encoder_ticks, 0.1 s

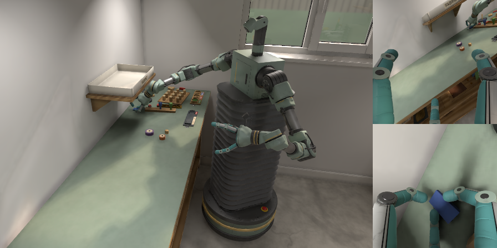R joints 49 49 -58 73 48 -66 -99, 651 -496 11, 57 -33 -75, -64 39 -66, 33, tips 0 -23 132, 23 11 131, -22 12 132. L joints -13 42 39 119 -93 78 -156, 408 358 240, 68 -71 -18, -71 -70 4, 142, tips 0 82 147, 71 -41 147, -71 -41 147. Torso joints 376. Base. Camera 918 1306 875, -30 -82 -48, -94 34 2
2606,2608,1386,2876,2595,1292,916,33,0,-23,132,23,11,131,-22,12,132,1905,2526,2493,3397,992,2940,278,142,0,82,147,71,-41,147,-71,-41,147,376,0,0,2048

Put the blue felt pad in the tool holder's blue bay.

2608,2615,1389,2885,2602,1288,916,30,0,-24,132,20,12,131,-20,11,131,1905,2526,2493,3397,992,2940,278,142,0,82,147,71,-41,147,-71,-41,147,376,0,0,2048
